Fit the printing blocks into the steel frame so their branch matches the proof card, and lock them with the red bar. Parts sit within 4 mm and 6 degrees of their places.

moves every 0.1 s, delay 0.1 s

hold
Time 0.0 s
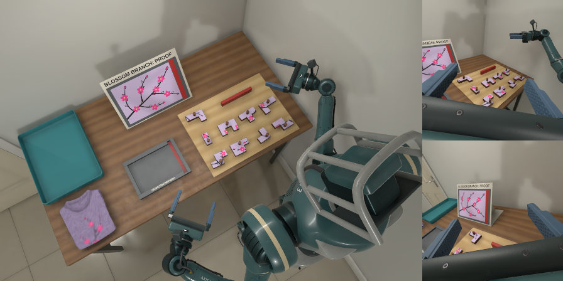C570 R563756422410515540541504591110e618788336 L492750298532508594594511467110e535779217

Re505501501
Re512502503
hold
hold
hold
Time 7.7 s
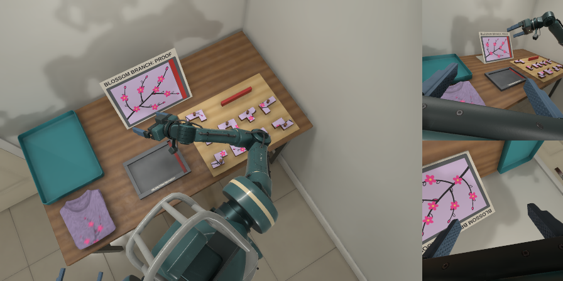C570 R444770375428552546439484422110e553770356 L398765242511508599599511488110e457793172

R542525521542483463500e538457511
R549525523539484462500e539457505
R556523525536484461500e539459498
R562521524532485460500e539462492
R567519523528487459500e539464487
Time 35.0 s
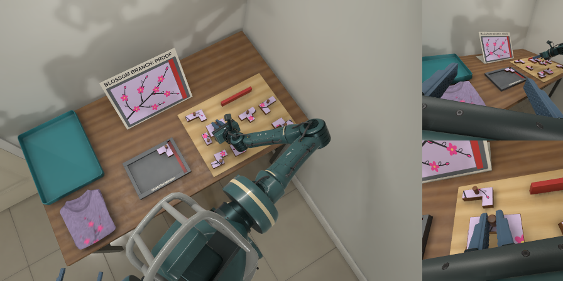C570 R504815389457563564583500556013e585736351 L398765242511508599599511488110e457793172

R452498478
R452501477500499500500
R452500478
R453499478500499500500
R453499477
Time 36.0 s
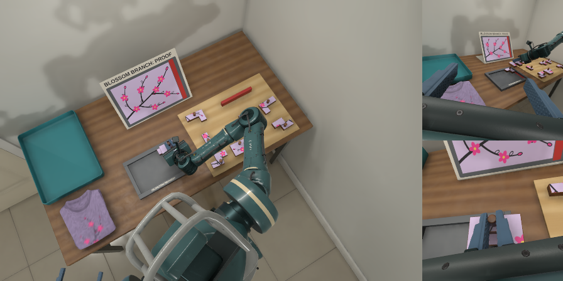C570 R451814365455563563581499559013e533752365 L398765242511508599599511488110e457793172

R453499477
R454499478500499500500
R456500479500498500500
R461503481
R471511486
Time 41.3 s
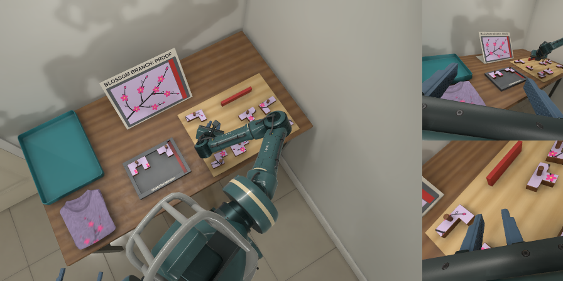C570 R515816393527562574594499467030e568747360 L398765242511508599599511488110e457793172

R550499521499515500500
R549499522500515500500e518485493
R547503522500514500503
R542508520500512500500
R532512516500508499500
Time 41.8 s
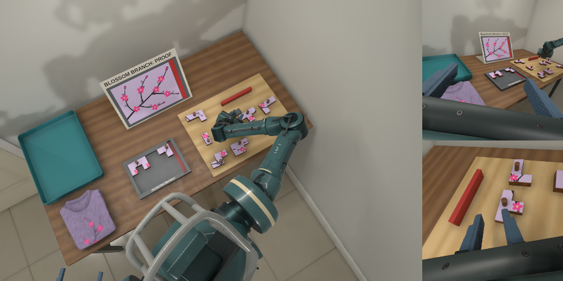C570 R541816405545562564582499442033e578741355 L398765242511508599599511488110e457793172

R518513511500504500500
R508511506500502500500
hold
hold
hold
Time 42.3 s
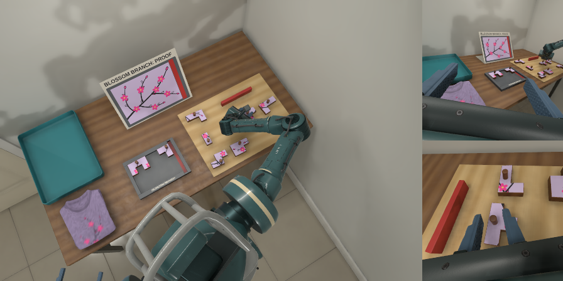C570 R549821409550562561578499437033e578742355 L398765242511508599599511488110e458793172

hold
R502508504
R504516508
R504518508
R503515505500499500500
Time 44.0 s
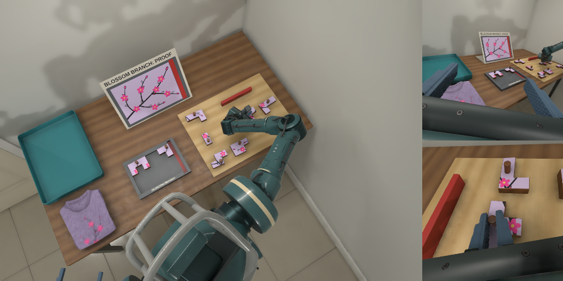C570 R551829412549562561579498438012e575745356 L398765242511508599599511488110e457793172

R500478500
R498470499501499500500
R495467498501497500500
R489476497501494500500
R483488496501490499500
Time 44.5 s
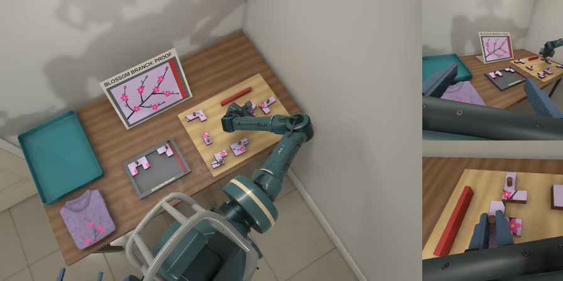C570 R548815411546562564581499442012e581739354 L398765242511508599599511488110e457793172

R475495494502485499500
R470497491502482500500
R469498490502481500500
R469498491502481500500
R469498491502480500500
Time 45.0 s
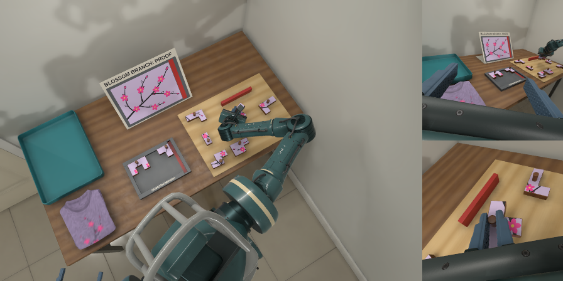C570 R533813407523559577596500471012e581739353 L398765242511508599599511488110e458793172

R469498490502480500500
R469498489502481500500
R469498488502481500500
R470499488502481500500
R470498488501480500500
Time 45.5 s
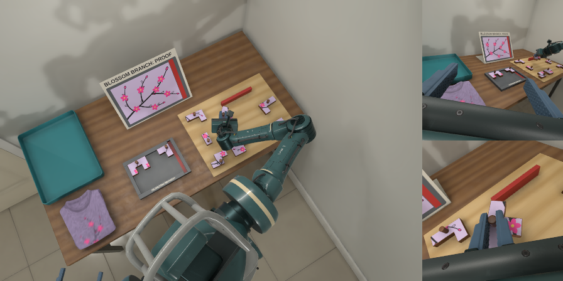C570 R516812401494557582600500507012e582740353 L398765242511508599599511488110e457793172

R470498487501480500500
R471498487501481500500
R471499486501481500500
R471499485501480501500e500497501
R472499484501480501500
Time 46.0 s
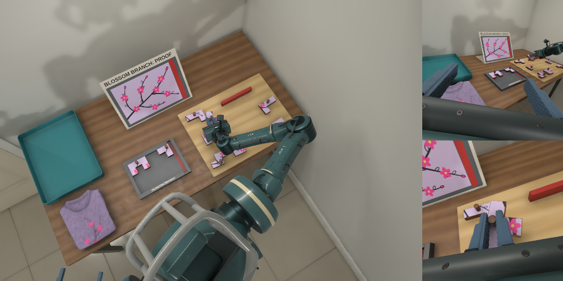C570 R500812394464555575590500543012e582740353 L398765242511508599599511488110e457793172

R472498484501481500500
R473499483501481500500
R473499482500480500500
R474500481500480500500
R474499481500481500500
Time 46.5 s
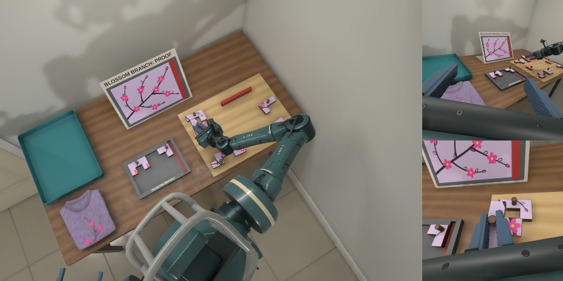C570 R485811384439555558569500573012e581740354 L398765242511508599599511488110e457793172

R475500480500481500500
R475500479500481500500
R476500478500480499500
R476500477500480499500
R476500477500481499500
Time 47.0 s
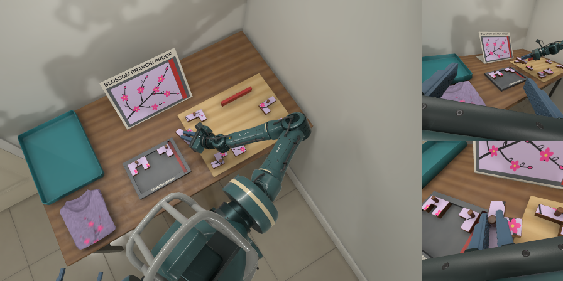C570 R471811373423555532538500593012e577741356 L398765242511508599599511488110e457793172

R477501476500481499500
R478501475500480499500
R478501474500481499500
R478501474500481498500
R479502473500481498500
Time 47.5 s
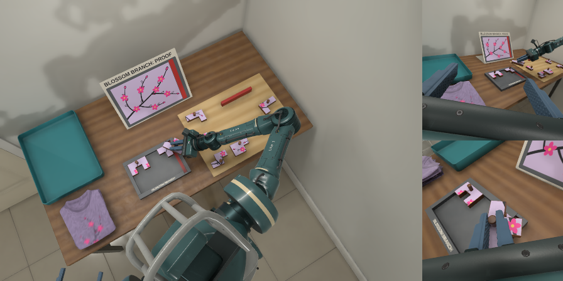C570 R458812359418557502502499600012e566739362 L398765242511508599599511488110e457793172

R480502472500480498500
R480502472500480498500
R479501472500481498500
R480502471500481498500
R481502470501481498500
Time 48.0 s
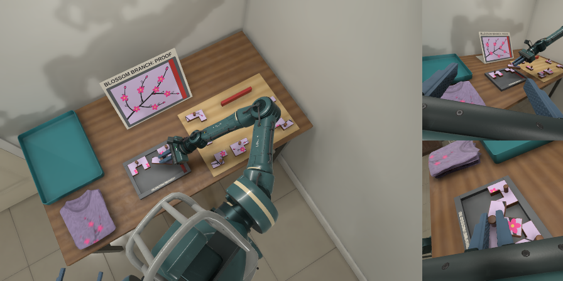C570 R447813344424559473466500594012e546733368 L398765242511508599599511488110e457793172

R481501470501481498500
R481502470501481498500
R481502470501481498500
R483502472501482498500
R485503475501484499500
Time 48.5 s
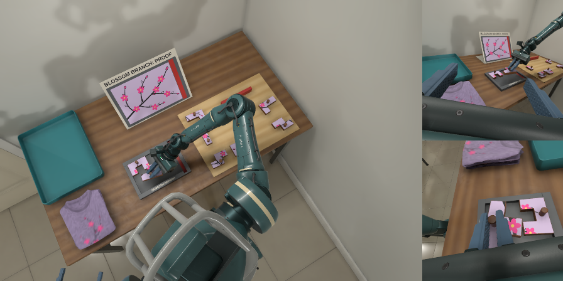C570 R437814329441563449435500576012e524729368 L398765242511508599599511488110e457793172

R489511481501488499500
R492519487500492499500
R496522494
R499519499
R500511501
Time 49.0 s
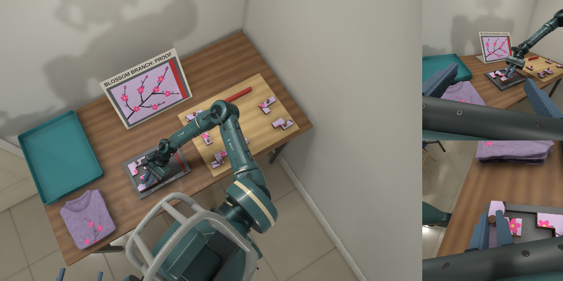C570 R433822323449564442426501567012e515736366 L398765242511508599599511488110e457793172

hold
R500500500
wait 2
R501501500
R501502501
R501505501
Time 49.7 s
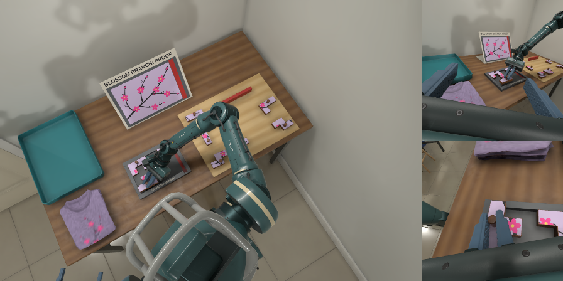C570 R433824323449564442426501567012e515737366 L398765242511508599599511488110e457793172

R500507500
R500508499
R500508499
R500507499
R500506498
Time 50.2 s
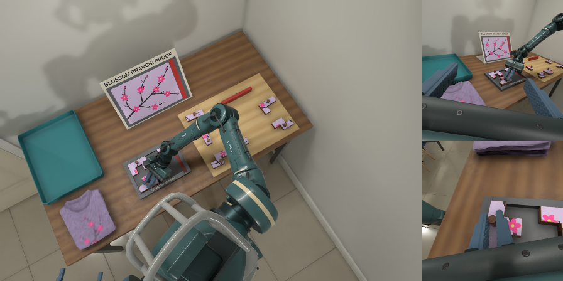C570 R433827323449563442426501567012e515741365 L398765242511508599599511488110e457793172

R500506498
R500504499
R500502500
hold
hold
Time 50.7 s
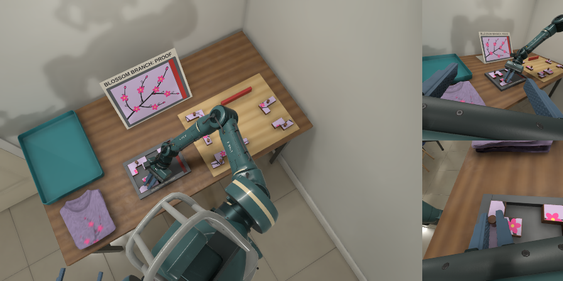C570 R433829322448563442426501567012e515742365 L398765242511508599599511488110e457793172

R500501500501500500510
R500501500501500500509
hold
hold
R500494500
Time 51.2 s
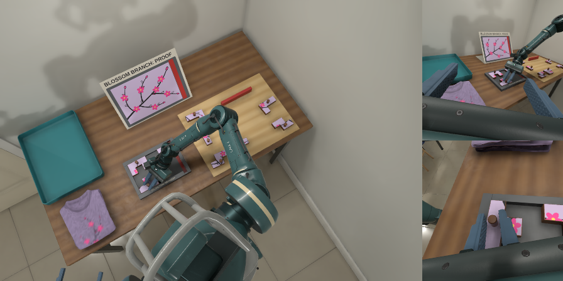C570 R433830322448564443426500567021e515742365 L398765242511508599599511488110e457793172

R500485500
R502476501
R506470504499501501500
R515472511497504503500
R527480521495506505500
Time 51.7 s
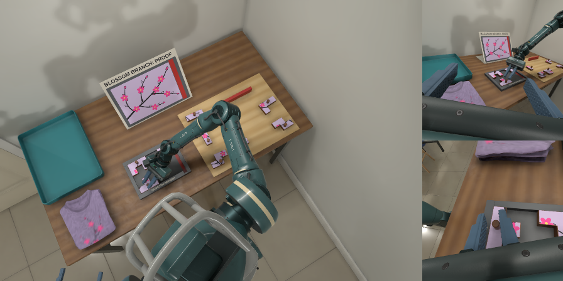C570 R435819323447563443427500568021e522734368 L398765242511508599599511488110e457793172

R536488528494507506500
R540492532494508507500e562509500
R542493533495509506500e560505495
R543494533496510505500e556502491
R543496532497510504500
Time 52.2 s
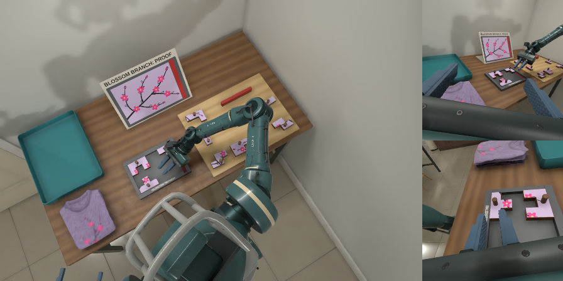C570 R456812339432550447439500579021e554736366 L398765242511508599599511488110e458793172

R542497532498509502500
R542498533499509501500
R542501533500509499500
R542503533502510497500
R542504533503510495500
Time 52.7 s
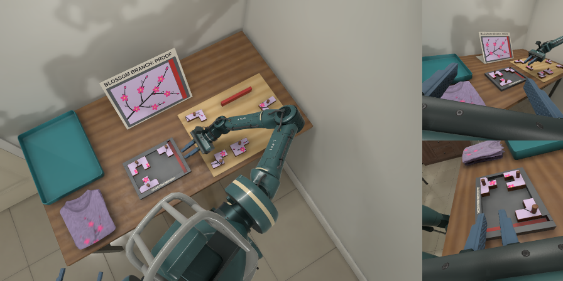C570 R479811356422548460454500589021e576735357 L398765242511508599599511488110e457793172

R542506532503509493505
R541507531502509492500
R536510529502509492509
R528513524502507493500
R517516516502505494500
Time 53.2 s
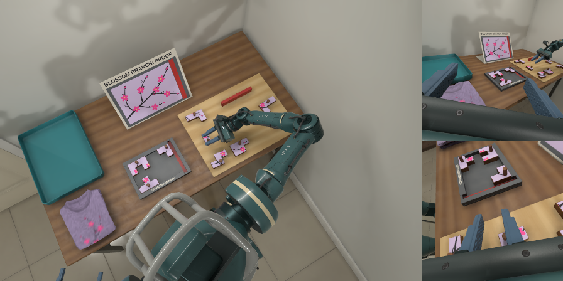C570 R501815372424560476470500595031e586733350 L398765242511508599599511488110e457793172

R505517508
R499514502500501498500
hold
hold
R500500499
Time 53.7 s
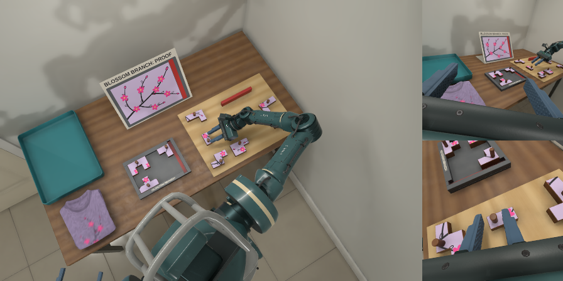C570 R503822376426564479474501596031e584734352 L398765242511508599599511488110e457793172

hold
R497504499500500501500
R492511497
R490516496500500501500
R493516498
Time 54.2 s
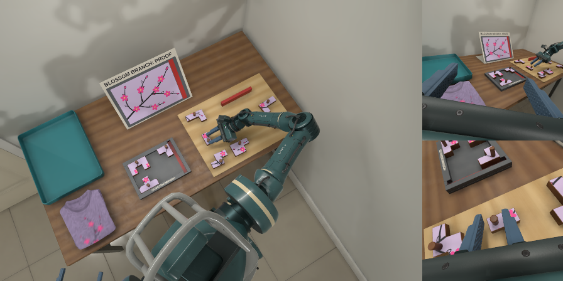C570 R501826374425563479474500596031e581736354 L398765242511508599599511488110e457793172

R496512499
hold
R499501500
hold
R500500499500500500469
hold
